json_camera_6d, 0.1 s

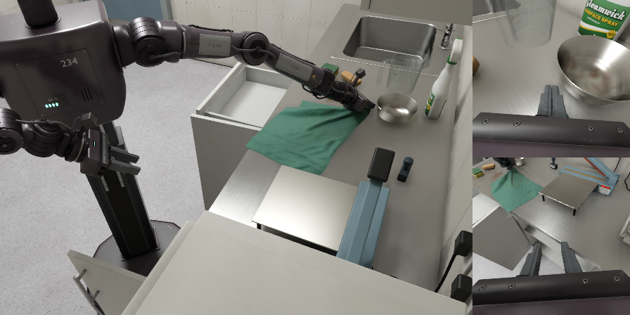R -250 16 926, 79 28 55, 26 66 -71, 32. L 503 -197 1418, 80 16 58, 38 63 -68, 0. Camera 1788, -4 -72 -69
{"right": {"position": [-0.250, 0.016, 0.926], "rotation": [0.562, -0.696, -0.446, 0.258, 0.660, -0.705], "gripper": 0.032}, "left": {"position": [0.503, -0.197, 1.418], "rotation": [0.472, -0.765, -0.439, 0.378, 0.625, -0.683], "gripper": 0.000}}

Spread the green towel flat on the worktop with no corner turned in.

{"right": {"position": [-0.250, 0.017, 0.926], "rotation": [0.563, -0.696, -0.446, 0.258, 0.660, -0.705], "gripper": 0.032}, "left": {"position": [0.504, -0.198, 1.422], "rotation": [0.472, -0.764, -0.440, 0.377, 0.625, -0.683], "gripper": 0.000}}
